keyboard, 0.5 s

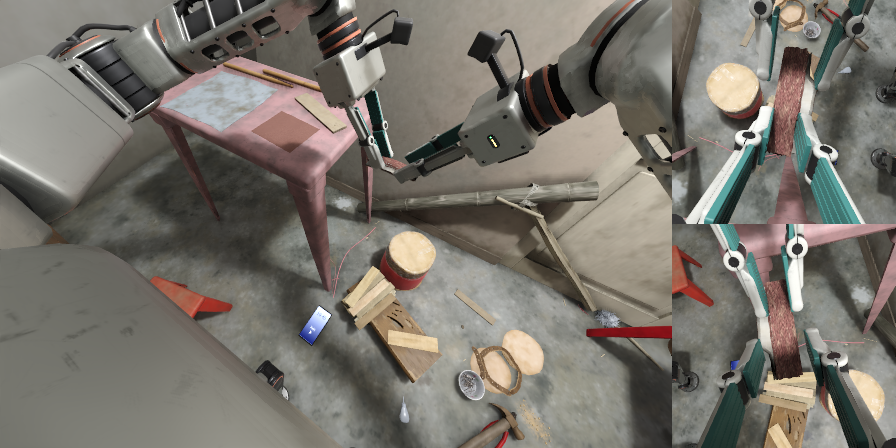R 138 292 311, -49 81 32, 54 0 84, 42. L 86 298 346, 43 86 -28, -56 1 -83, 23. Camera 1040, 0 85 53, 100 0 0

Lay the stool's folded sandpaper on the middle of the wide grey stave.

R> d24 r51 s16 L> a6 w12 i1 e1 j1 x2
